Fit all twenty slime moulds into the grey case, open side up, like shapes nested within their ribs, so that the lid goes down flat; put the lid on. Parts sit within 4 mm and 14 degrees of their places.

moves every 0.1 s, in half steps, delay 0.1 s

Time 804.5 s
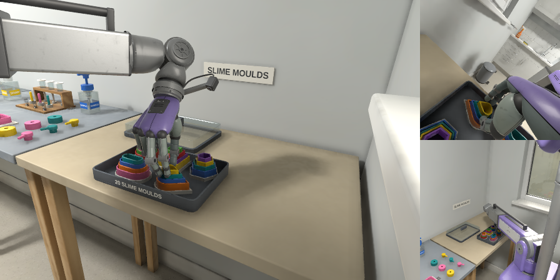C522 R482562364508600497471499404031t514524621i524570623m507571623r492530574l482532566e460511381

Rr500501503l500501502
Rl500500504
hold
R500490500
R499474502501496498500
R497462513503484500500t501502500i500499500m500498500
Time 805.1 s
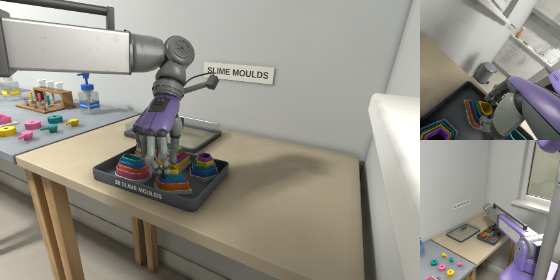C522 R482561364508600497471499404031t514524621i524570623m507571623r492531578l482532570e460510381

R495462530502466501500t501503500i499500500l501500500
R494472550500444503500t501507499i499498500m499497499r500499496l501500497
R491486569499424502500t500501500i500499500m500499500r499500500l500500501
R490496579500412500500t500501500m500498500l500500501
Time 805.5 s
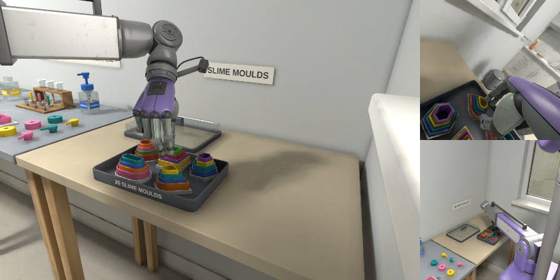C522 R481555372507600500500500400025t515529621i523569623m506568622r492531576l482532569e454504385

R489498583502406501500t500505499i500498500m500496500r500499497l501500499
R491500584500406503500t500498500i500502500m500501500r501500500l501501501
R489498586499406502500t500497501i500500501r500500501
R489498586500404500500
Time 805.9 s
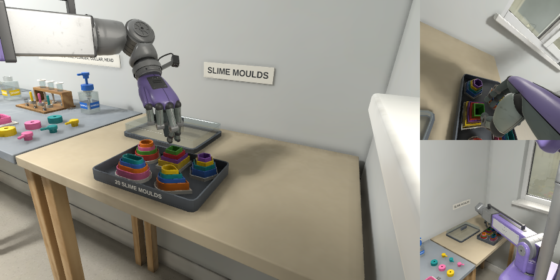C522 R479554390504600503562500422023t515529621i524569623m506567622r492531577l482532569e439504391

R491498584500404500500i500499500
R492500586500404500500
R492500586500406500500
R489500586500404500500
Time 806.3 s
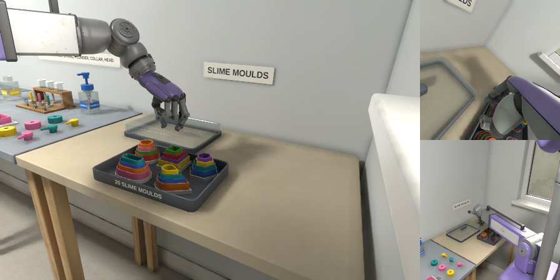C522 R477554408501600503598500478027t515526622i524568623m506569623r491531579l482532570e430504392

R489498586500404500500
R491498587500404500500
R492498586500406500500
R493498581501408498500
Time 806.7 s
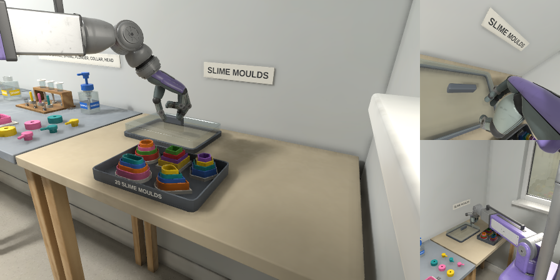C522 R475554426499600500589501545027t515526622i524569623m506569623r491531579l482532570e432503393

R493498576501416498500
R495498561503430500500
R496498541503452500500
R497500521503474500500
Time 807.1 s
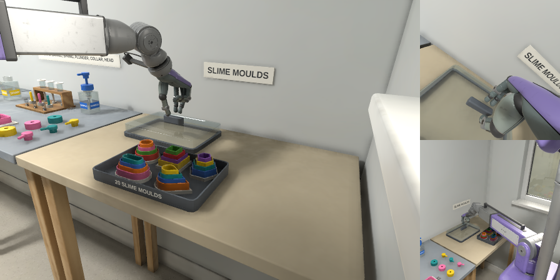C522 R473554440500600499553500585027t515526622i524569623m506569623r491531579l482532570e441503398

R498500509502490501500
hold
R500498500502500501500
hold
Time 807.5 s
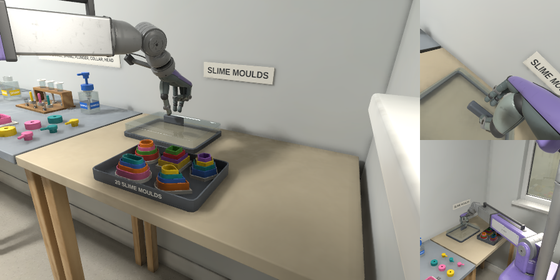C522 R473555442500600500546500589027t515526622i524569623m506569623r491531579l482532570e444504400

R500500497
R500512497
R498524499t500502500i500497500m500499500
R500526500t500505500i500494500m500496500
R498522499t500505500i500494500m500492501
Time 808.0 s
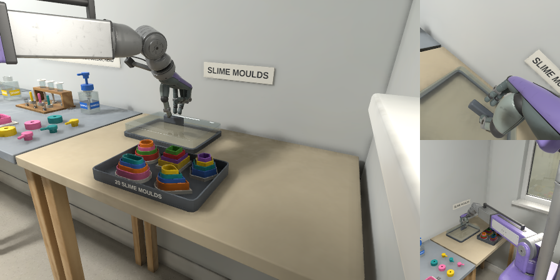C522 R473557442500600500546500589026t515527622i524568623m506569623r491531579l482532570e444506400

R498514499t500505500i500494499m500496500
Rt500504500i500496499m500495500
Rt500504500i500499500m500496500
R500500497t500503499m500498499r500500499
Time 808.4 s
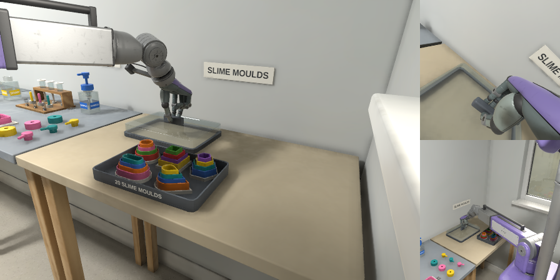C522 R473561442500600500546500589014t515532622i524561623m506562623r491531579l482532570e444509400

Rt500507497i499497499m500497498r500499497l501499498
Rt501511496i499494499m499495497r500499496l501499496
Rm499494498r500499496l502499496
R500496497i499494499r500499496l502499496
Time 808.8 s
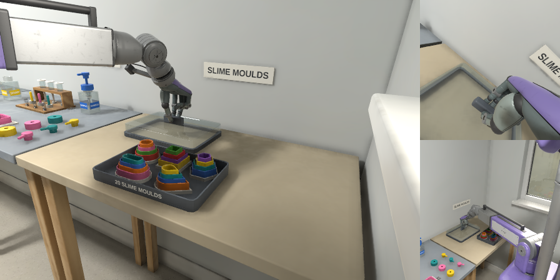C522 R473561442500600500546500589012t515534621i524561623m506561622r491531577l482532568e444509400

R501484490m500494498r500499496l502500496
R501468480r500499496l501499496
R502442454r500499496l501499496
R503422426500498500500t501511496r500499496l500499496
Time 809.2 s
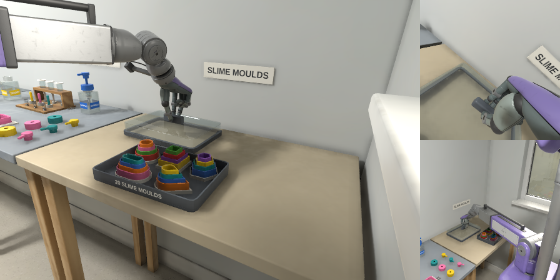C522 R473558440500600500546500589012t515534622i523560622m506561623r491529573l484531563e444507398

R504424403r500499496
R504442395500498500500r500499496
R506466389500498500500r500500496l500501499
R506484386
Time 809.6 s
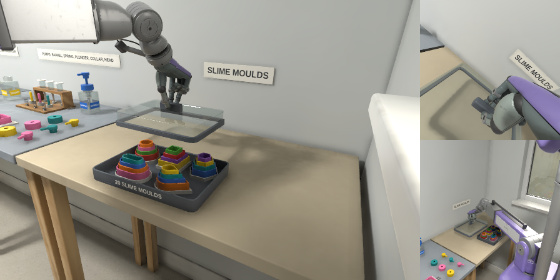C522 R474545423500600500545499589012t515534622i523560622m506561623r492528568l483530559e444496382

R506494389499498502500
R506498389499496502500r500500497l501501499
R506504389
R506510392
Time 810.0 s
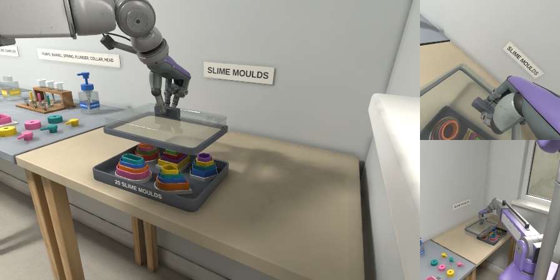C522 R475543400500600501543499590012t515534622i523560622m506561623r492528566l483531557e444494362

R504524406498498499500
R504538425
R502536454
R501526477
